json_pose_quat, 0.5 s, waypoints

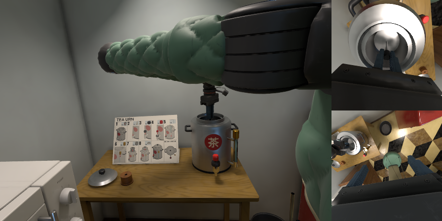R 687 1 704, 0 0 -100, 0 -100 0, 110. L 735 356 292, 0 0 -100, -86 50 0, 16. Base. Camera -262 317 595, 93 27 -25, 26 -96 -8
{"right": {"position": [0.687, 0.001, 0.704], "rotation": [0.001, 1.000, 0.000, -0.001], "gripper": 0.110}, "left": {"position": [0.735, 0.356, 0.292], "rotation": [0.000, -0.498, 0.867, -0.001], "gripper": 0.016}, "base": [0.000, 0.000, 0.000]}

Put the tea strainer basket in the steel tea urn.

{"left": {"gripper": 0.042}}
